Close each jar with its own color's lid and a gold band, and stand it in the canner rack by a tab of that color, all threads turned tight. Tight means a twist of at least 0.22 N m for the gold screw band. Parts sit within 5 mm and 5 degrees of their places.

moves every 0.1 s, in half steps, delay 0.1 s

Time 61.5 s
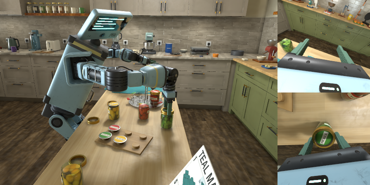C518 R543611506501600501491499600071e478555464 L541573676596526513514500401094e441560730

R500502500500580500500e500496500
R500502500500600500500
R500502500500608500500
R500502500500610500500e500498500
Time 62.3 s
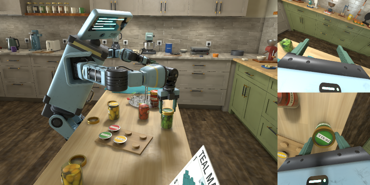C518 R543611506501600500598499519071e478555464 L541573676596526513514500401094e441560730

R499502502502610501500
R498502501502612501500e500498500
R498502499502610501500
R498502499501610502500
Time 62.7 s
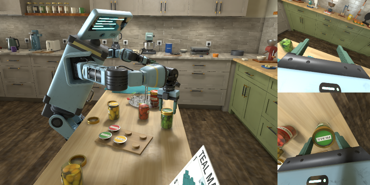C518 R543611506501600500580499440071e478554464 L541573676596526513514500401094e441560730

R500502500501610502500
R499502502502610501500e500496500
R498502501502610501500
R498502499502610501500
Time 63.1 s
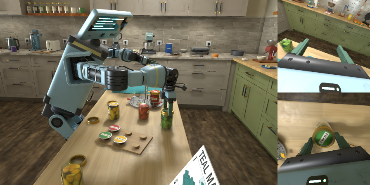C518 R544612506501600500520500402071e478554465 L541573676596526513514500401094e441560730

R500502500502610501500
R500502500502610501500e500496500
R500502500502610501500
R500502500502610501500
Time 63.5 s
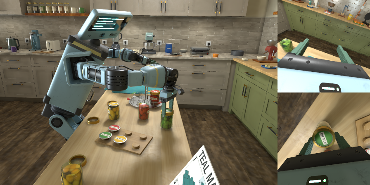C518 R543612506501600500433501426071e478554465 L541573676596526513514500401094e441560730

R500502500500610500500e500498500
R499502502500610500500
R499502502502610499500
R500502500501604498500
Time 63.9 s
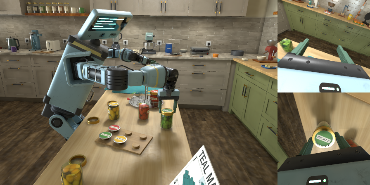C518 R543612506500600500400500500071e479554465 L541573676596526513514500401094e441560730

R500502500501580498500e500494500
R502498501501548498500
R502476501501512498500
R501446502500478500500
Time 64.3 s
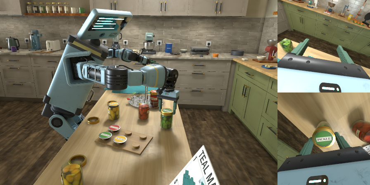C518 R543612506500600500413500549071e478553464 L541573676596526513514500401094e441559730

R502422507500444500500
R500414513500418500500
R500412523501406498500
R499416531501404498500e516468517
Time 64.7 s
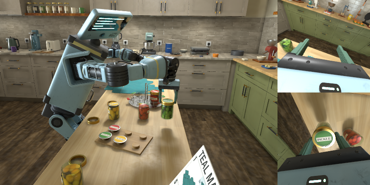C518 R543598507500600501401500512071e479549465 L541573676596526513514500401094e441559730

R499424539500404500500e517466526
R500430550498404499500e526472531
R499438560498404499500e529476536
R499446568500406500500e527472537
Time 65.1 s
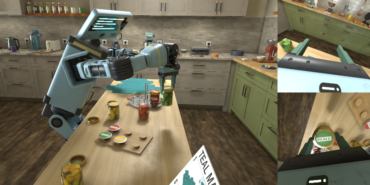C518 R543579518501600500424501435071e483543470 L541573676596526513514500401094e441560730

R496460576500406500500
R497468580500404500500 L499500496
R497478582500404500500 L495506469500506500500
R496484584500406500500e531490551 L489510438500514500500
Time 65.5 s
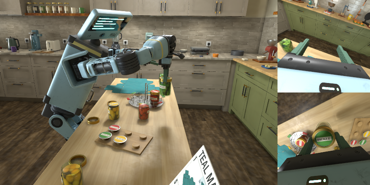C518 R542571534500600500487500401071e490538480 L541573675596526513513500401094e441560729

R496490584500406500500e532492555 L484516408500522500500
R498494585500404500500e529494557 L477518387500528500500
R498496585500404500500e530498561 L476518376500532500500
R495498586500404500500e526496562 L477520374500532500500
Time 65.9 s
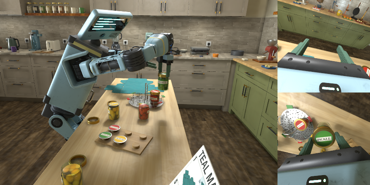C518 R541570553500600500556500417071e497537492 L537577653596526496495500400094e449562726

R495500586500404500500e524498566 L476520376500532500500
R496498584501404498500e521498564 L474520378500532500500
R497494587501404498500e513480569 L472518375498532499500
R496500584500406500500e511482570 L474522376498530501500
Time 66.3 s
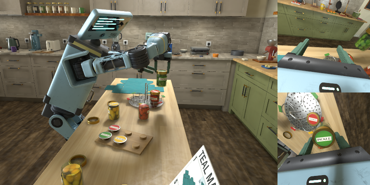C518 R540569572501600501597500476071e502536506 L532581626593526473472501404094e461565717

R496498578500414500500e511492570 L481518380500528500500
R497496568501426498500e507496561 L490516386500524500500
R498498549501448498500 L512512412500514500500
R499498531500468500500 L535506437
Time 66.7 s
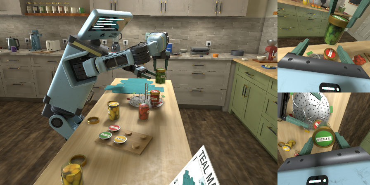C518 R540570587500600500595499531071e504534521 L529585603586526457455500411094e473570703

R500498515500486500500 L553500455
L558500465
L547500476
L532500484
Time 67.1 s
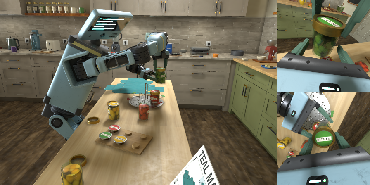C518 R540570591501600501590499545071e505534526 L541586591585526455453500412094e480570692

L515498492
hold
L500500500
hold
hold
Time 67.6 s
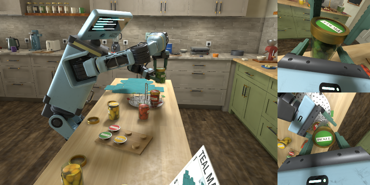C518 R540570591501600501590499544071e505534525 L544585589585526455453500412094e482570690

hold
L499500502500500500486
L501500504500500500470
hold
hold
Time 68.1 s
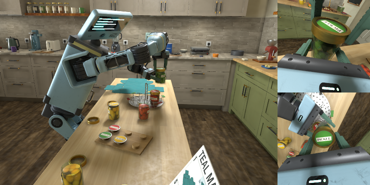C518 R540570591501600501590499544071e505534525 L544586590585526455453500412071e482570690

hold
R498496499498504499500
R500496500500524500500
R500498500500550500500
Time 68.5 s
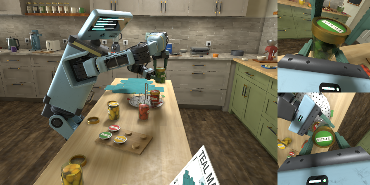C518 R540570591501600500591499541071e505534525 L544585590585526455453500412070e482570690

R500498500500578500500
R500498500500598500500e496488499
R498498499500606500500
R498498499500606500500e496488499
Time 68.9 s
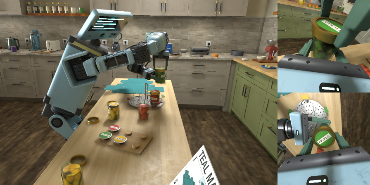C518 R540570591501600500598499480071e504533525 L544585590585526455453500412070e482570690

R500500500500606500500
R500496500500608500500e496488501
R500496500500608500500
R498498499500608500500e493484496
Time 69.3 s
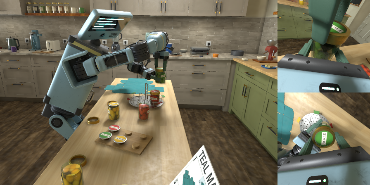C518 R540570591501600500553500415071e504531525 L544586590585526455453500412070e482570690

R500498500500608500500
R500498500500606500500
R501500498500606500500e495490496
R499498498501604498500
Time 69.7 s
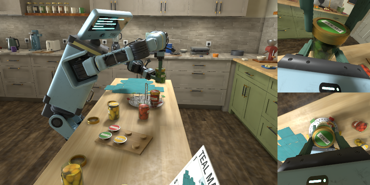C518 R540570591500600500484500401071e503529525 L544586590585526455453500412070e482570690

R498498499501578498500
R500498500500548500500
R500498500500524500500e498492501
hold
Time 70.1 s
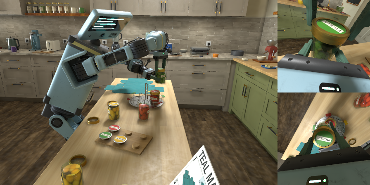C518 R540570591500600500432501427071e502527525 L544586590584526453451500413070e481570690

hold
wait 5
L501498502
hold
hold
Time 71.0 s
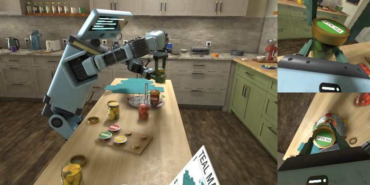C518 R540570591501600501431501427071e502527525 L544586590584526453451500413070e481570691

L502498501500494500513
hold
R500498500
R500496500500502500500
L485502508500498500512
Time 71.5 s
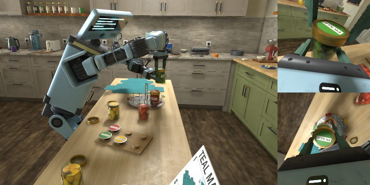C518 R540570591501600500429501429071e502527525 L544585590585526454453500412083e482570690

L460500522
R499498510500488500500 L440500532
R503498524500468500500 L432500540
R507498540500444500500 L443496558500498500500
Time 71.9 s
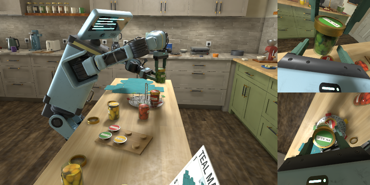C518 R540570592501600501431501427071e502527526 L537585594586526455454500411095e479570695

R509496548500424500500 L472490579500492500500
R509502553498412499500e498508562 L498486599500484500500
R509512553500408500500e498512562 L514482615500476500500
R508522544500412500500e498518548 L523480621500472500500
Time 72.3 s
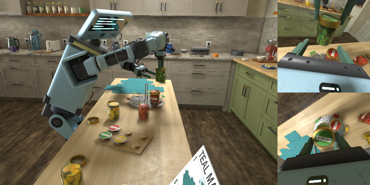C518 R542570600500600501470501405071e502529537 L529584607587526459457500410095e469569708

R506530529500422500500 L526480622500470500500
R504530516501440498500 L527482621500470500500
R500524506500462500500 L525482620500468500500e448476541
R498512499500480500500 L524480622500468500500
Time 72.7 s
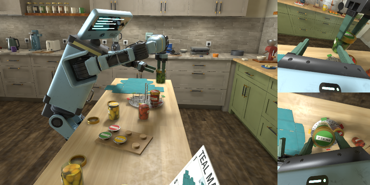C518 R543577609501600501535500406071e503534544 L535579637595526481480500402095e456565720

R499504498500492500500 L524480624502470501500
L522482617502472501500
L519482604500474500500
L515488584500478500500
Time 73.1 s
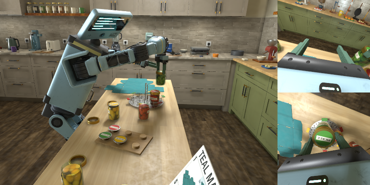C518 R543579609500600501544500410071e503535544 L539576661597526500500500400095e445561728

L511492555500486500500
L506494529500494500500
hold
hold
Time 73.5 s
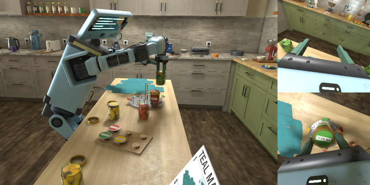C518 R543579609500600500543500410071e503535544 L542573677596526513514500401095e440560730

hold
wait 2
L499502498
hold
hold
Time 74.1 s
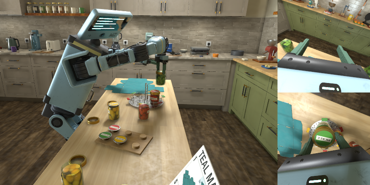C518 R543579609500600500543500410071e503535544 L542573677596526513514500401095e440560730

hold
R489510495
R478526489
R476546489
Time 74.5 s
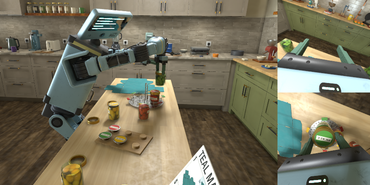C518 R542581608501600500543500410071e504536542 L542573677596526513514500401095e441560730

R480562490
R487572494e508528481
R494574498
R498568499
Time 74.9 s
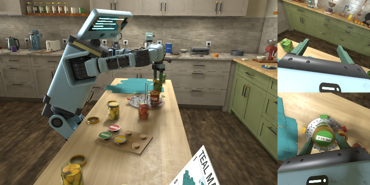C518 R538595606501600500543500410071e506541537 L542573677596526513514500401095e441560730

R500558500
R500542500
R500528500
R498518499
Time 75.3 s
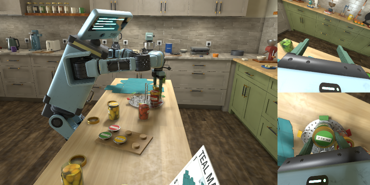C518 R538607606501600500543500410071e507548536 L542573677596526513514500401095e441560730

R498512499
R500504500
hold
hold
R500502500501500498510
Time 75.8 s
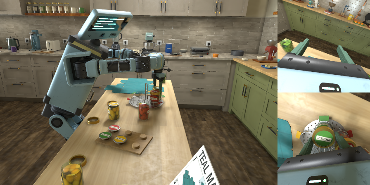C518 R538610606500600500543500410071e507550536 L542573677596526513514500401095e441560730

hold
hold
hold
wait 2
R500476500
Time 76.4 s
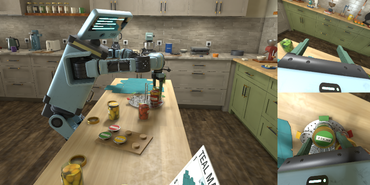C518 R538610606501600500543500410081e507550536 L542573677596526513514500401095e441560730

R500450500e498470501
R500432500e496460501
R500430500499500502500e494462505
R500446500
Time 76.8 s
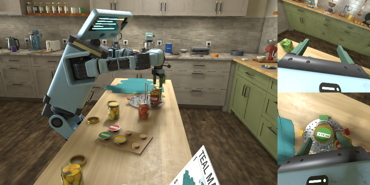C518 R538601606501600501543500410081e506545536 L542573677596526513514500401095e441560730

R502468501
R500486500
hold
hold
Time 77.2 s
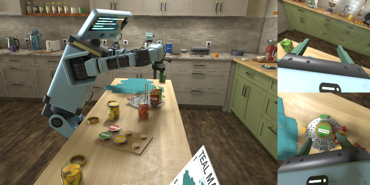C518 R538593606501600500543500410081e506541537 L542573677596526513514500401095e441560730

hold
hold
B499497496
B497492491
B496486486
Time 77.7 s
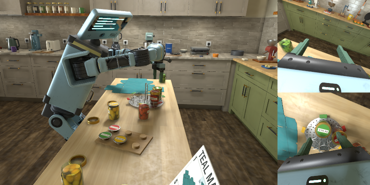C518 R538593605501600500543500410081e505541536 L542573676596526512513500401095e441560729

B494482482
B493478478
B492475474
B490472471
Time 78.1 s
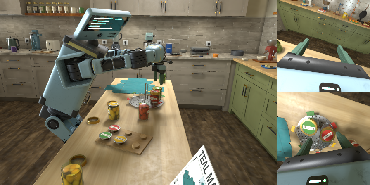C518 R537593588501600500537500407081e501541523 L545573658596526507507500400095e447560719

B489470468
B489468466
B488466464
B487464462
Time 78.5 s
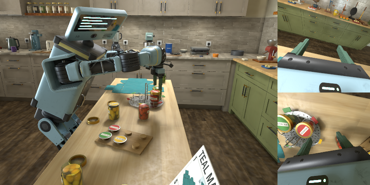C518 R534592563501600500529500404081e491541500 L548573633597526498498500400095e456560700

B487463461
B488463462
B488464462
B488465463
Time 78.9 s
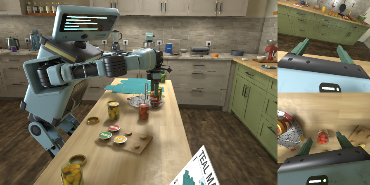C518 R525592527501600500516500401081e476541473 L548573594596526486485500401095e465560676

B488467465
B489469467
B490471469
B491474473
